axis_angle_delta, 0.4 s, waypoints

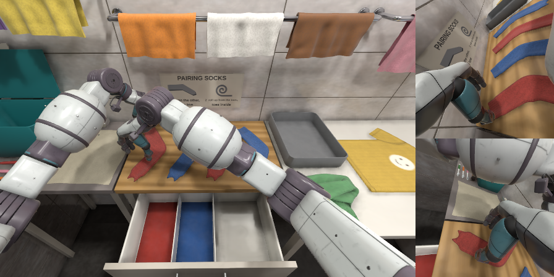R 695 256 915, -1 0 -100, 46 89 0, 72, tips 21 11 153, 30 104 155, 6 104 155. L 888 253 916, 18 10 -98, -49 87 0, 72, tips 21 -12 153, 30 -104 155, 6 -104 154. Base. Head 0 42. Camera 221 0 1415, 74 0 -67, 0 -100 0

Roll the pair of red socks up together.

right position: -0.5 0.0 0.5; rotation: 0.02 -1.00 -0.02 0.5; thumb: 0.0 0.0 0.0; index: 0.0 -0.1 0.0; middle: 0.0 -0.1 0.0
left position: -0.5 -0.1 0.6; rotation: 0.09 -0.97 -0.23 0.6; gripper: 7.3; thumb: 0.0 0.1 0.0; index: 0.0 0.0 0.0; middle: 0.0 0.0 0.0
base: -0.4 0.0 0.0
